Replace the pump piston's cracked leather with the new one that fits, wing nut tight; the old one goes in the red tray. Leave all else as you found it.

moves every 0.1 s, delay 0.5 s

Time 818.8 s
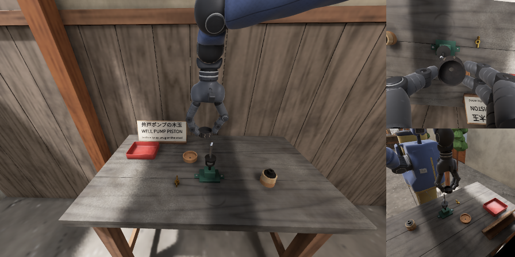C529 R506564367500600499400500502045t500466676i515533678m485533678e603458316

R453523522e455515524
R453524521e456517523
R453524522e456520523
R454524523501501501500e455521521
R454525522e455523519
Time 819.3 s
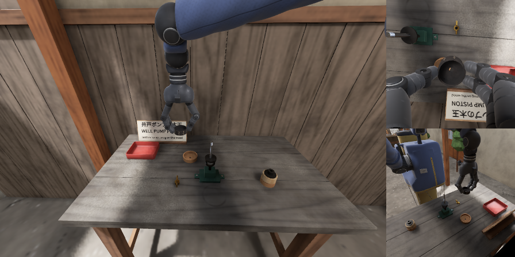C529 R482571380501600499400501503045t500466676i515533678m485533678e577462329

R454524522e453524517
R454524522e452525515
R454524522e451526513
R456524522e452526510
R463520518
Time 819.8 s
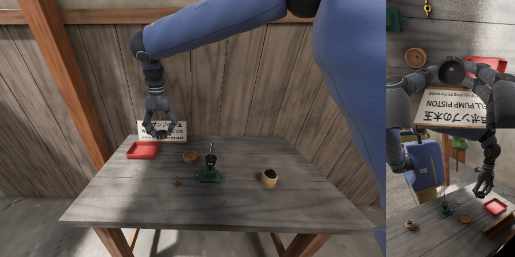C529 R458584392501600499400501504045t500466676i515533678m485533678e553471340

R472514513501501501500
R485507507
hold
R500499500
R500499499501500500500
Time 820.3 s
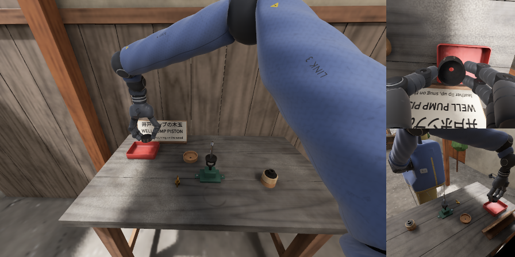C529 R436596403501600499400501504045t500466676i515533678m485533678e528483345

R500499499501500500500
hold
R500502499
R499518499
R497534499
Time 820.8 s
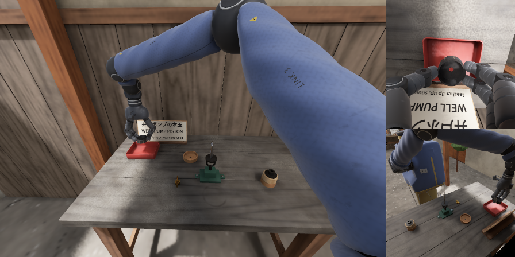C529 R432598406500600500400500505045t500466676i515533678m485533678e524485346

R498539499e496523513
R499533499e497519510
R499522498
R500515498t500512497i500490498m500490498
R500506499t500504499i500497499m500497499
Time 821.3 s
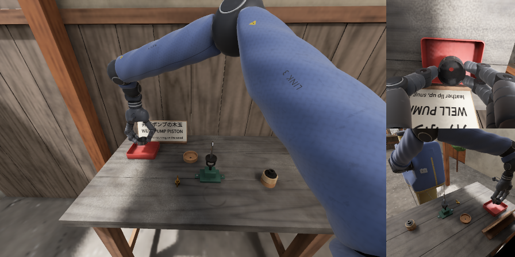C529 R432605406500600500400500505045t500466676i515533678m485533678e524490349

R500501499t500499500i500501500m500501500
Rt500498500i500502500m500502500
Rt500497500i500503500m500503500
Rt500497500i500504500m500504500
Rt500495500i500506500m500506500
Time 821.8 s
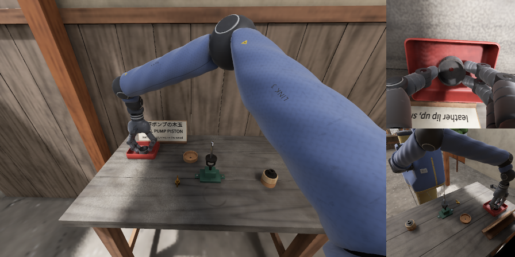C529 R432617405500600500400500505046t500465676i515534678m485533678e524496352

Ri500504500
Rm500503500
hold
hold
hold
hold
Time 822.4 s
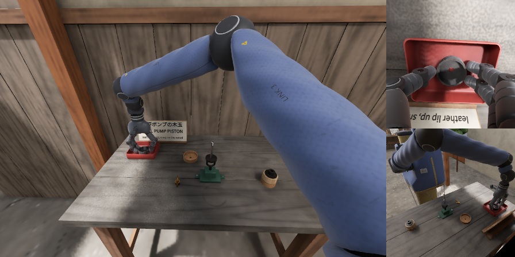C529 R432617405500600500400500505059t500459676i515540678m485540678e524496352

hold
R500499499
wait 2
R500481499
R501463498
R504450497e502474486
R510451495t500497500i500503500m500503500e506473485
R524458491e522474489
R538468487e538477493
R547474484e547478494
R549476482e549480493
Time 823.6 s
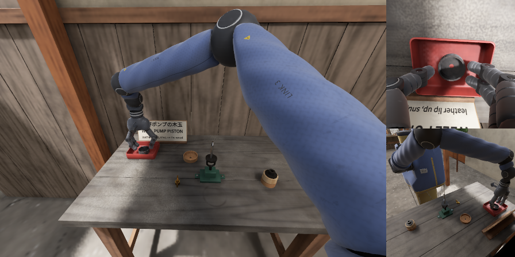C529 R432608405500600500400500505061t500458676i515541678m485541678e525489348

R549477482e549481491
R549478482499499499500e548483489
R549477482e547484486
R549477482e547485484
R549477482e546485482
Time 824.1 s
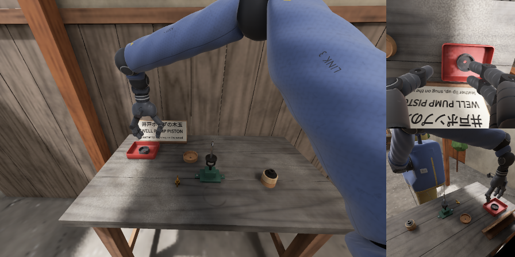C529 R448589399500600501400500505066t500455676i515543678m485543678e545475342

R549477482e546486481
R549477481e545488479
R549478482e544489477
R549480482e544490476
R550482482499499499500e544492476
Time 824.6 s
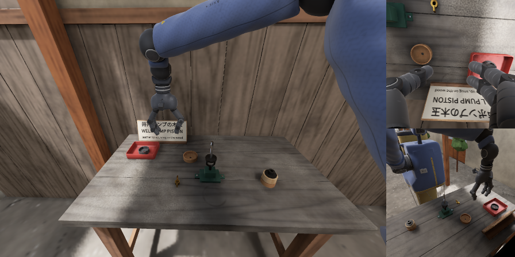C529 R471579391500600501400500504066t500455676i515543678m485544678e566467336

R551486481e546496475
R552490481e546499475
R553494481500500499500e546502475
R553498481e546504474
R552504480e545508475
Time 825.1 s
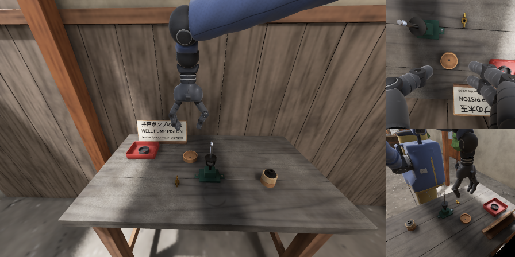C529 R500567381500600501400500504066t500455676i515543678m485544678e596460321

R552508481e544512477
R550515482e543516480
R548521483e542519482
R544527483e540522484
R543530484e538524485
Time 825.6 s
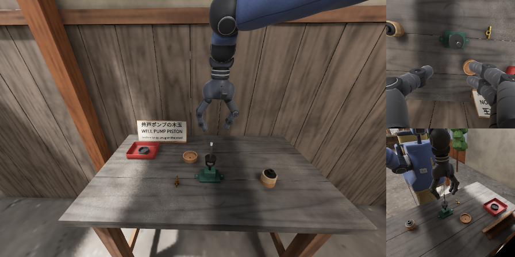C529 R527564371499600501400499503066t500455676i515543678m485544678e620461307

R542532484e538526485
R542532484500499499500e537528484
R542532484e537530483
R540531485e535530483
R534526487e529526485
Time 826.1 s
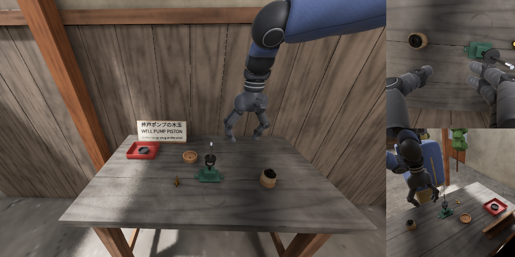C529 R552575362500600501400499503066t500455676i515543678m485544678e642471296

R525519490e522521488
R513509494e512512493
hold
R499499499
hold
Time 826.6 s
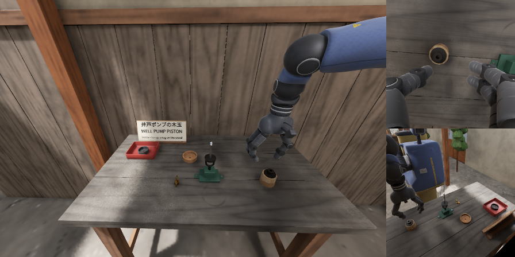C529 R572591355500600501400500502066t500455676i515543678m485544678e657483289

R499502499
R499516499
R498532500
R499540500e503518515
R499538500500500500500t500504500i500496500m500496500e503517513
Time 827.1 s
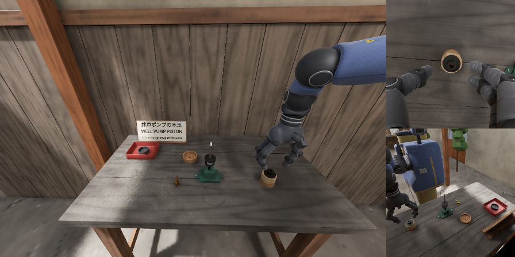C529 R579596352500600500400500502066t500455676i515543678m485544678e662488286

R499531499t500505500m500495500e503516511
R499523498i500495500e503514508
R499512498t500504500i500496500m500495500
R499503499t500504500i500496500m500495500
Rt500504500i500496500
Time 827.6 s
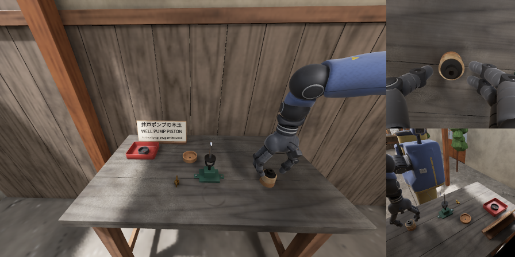C529 R579610352501600500400501502066t500455676i515543678m485544678e662494292

Rt500504500i500496500m500501500
Rt500499500i500496500
Rt500500501i500501500m500499500
Rt500507498i500495499m500493499
Rt500516496i500490498m500488498
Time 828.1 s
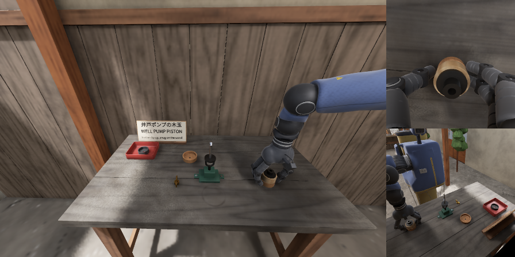C529 R579618352500600500400500502053t500462676i515537678m485537678e663497295

Rt500521494i500485497m500484497
Rt500519495
Rt500520494i500485496m500484496
hold
hold
Rt500519495
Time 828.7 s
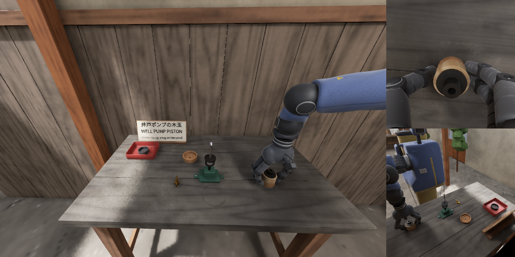C529 R579618352500600500400500502049t500464676i515534678m485536678e663497294

R498498500
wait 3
R500489499
R499477499
R498463499
R495455499e497482486
R485452501e488475492
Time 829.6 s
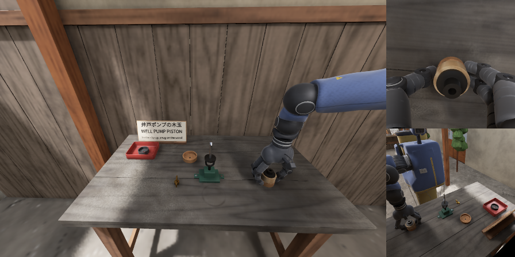C529 R578618353500600500400500502048t500464676i515534678m485536678e662497295

R473454503e480472501
R464458504e474472508
R461461504e472473510
R459462504e472474510
R459462503e471475510
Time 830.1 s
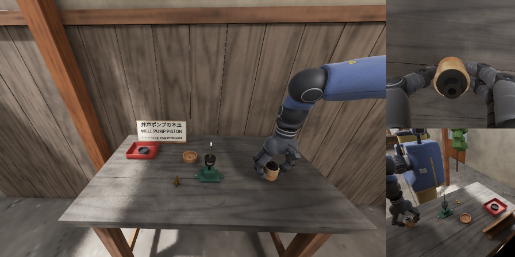C529 R577603353500600501400500502048t500464676i515534678m485536678e660489289

R459463503e471476509
R459464504e470477509
R456467505e468479510
R453472505e466482513
R450481505e464486518
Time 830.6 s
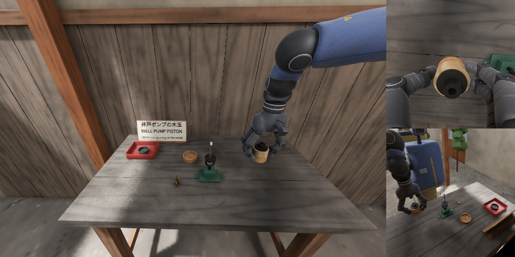C529 R561584355501600500400501502048t500464676i515534678m485536678e648476293

R449489505e464489521
R454495504e468493521
R463499503e475497518
R476504502e486502514
R487509501e495506511
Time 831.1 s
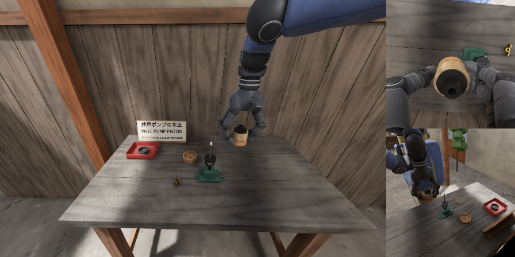C529 R539567358501600500400501502048t500464676i515534678m485536678e630463299

R495507500500500501500e501506507
Re503504503
hold
hold
R498500499
